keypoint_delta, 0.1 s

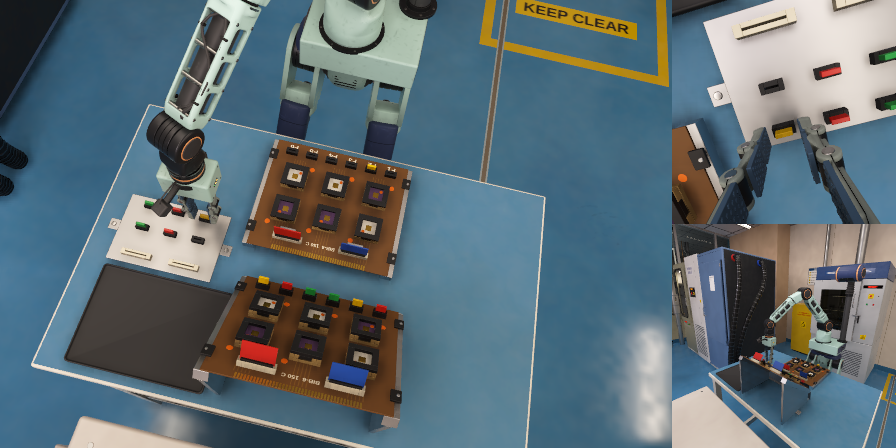R -201 1020 463, 0 100 -1, -98 0 22, 33. Base. Camera 1918, 7 91 40, 100 -7 0

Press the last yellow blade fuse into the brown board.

R500506500 B500500500
